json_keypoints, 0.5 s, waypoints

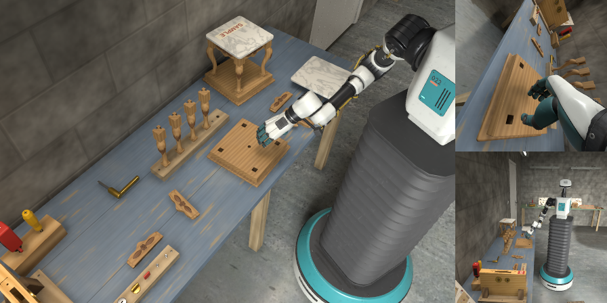R 299 -386 81, 5 -36 -93, 100 7 3, 43, tips 15 18 124, 21 76 125, 4 76 125, -12 77 122, -28 78 110. Base. Camera 950 366 1268, -32 -53 -79, -85 52 0
{"arm": {"points": [292.9, -342.8, 192.5, 267.7, -387.9, 79.7, 330.5, -383.3, 81.4], "thumb": [14.8, 17.9, 124.4], "index": [21.4, 75.5, 125.3], "middle": [3.7, 76.2, 125.4], "ring": [-12.4, 76.5, 121.7], "little": [-27.9, 78.3, 109.5]}, "base": [0.0, 0.0, 0.000]}

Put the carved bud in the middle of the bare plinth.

{"arm": {"points": [223.2, -292.6, 193.2, 234.4, -368.1, 93.0, 294.5, -321.1, 93.3], "thumb": [14.9, 10.8, 124.4], "index": [21.4, 82.5, 125.4], "middle": [3.7, 82.3, 125.5], "ring": [-12.5, 83.3, 121.7], "little": [-28.0, 85.7, 109.6]}}
